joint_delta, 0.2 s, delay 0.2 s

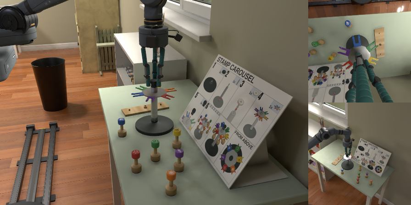R joints -16 38 55 58 -23 80 97, 658 -140 185, 0 0 -100, -61 79 0, 28. Torso joints 822. Camera 406 -1123 570, 23 88 -42, 97 -25 -1

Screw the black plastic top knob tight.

R464543515469490517803496
